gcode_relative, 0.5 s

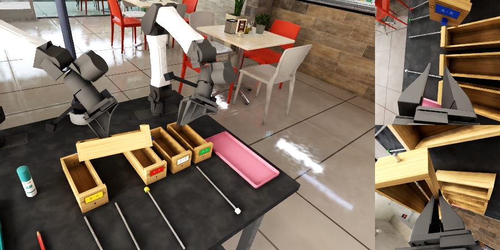R 338 10 949, 54 43 -73, -83 12 -54, 6. L 376 236 979, 47 -51 -72, -83 2 -56, 28. Camera 922 -90 1402, -70 45 -56, 49 87 9

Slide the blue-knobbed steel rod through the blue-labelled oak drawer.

T1 G91 G1 X-6.3 Y11.3 Z-1.6 A4.6 B6.6 C-17.4 S0.0
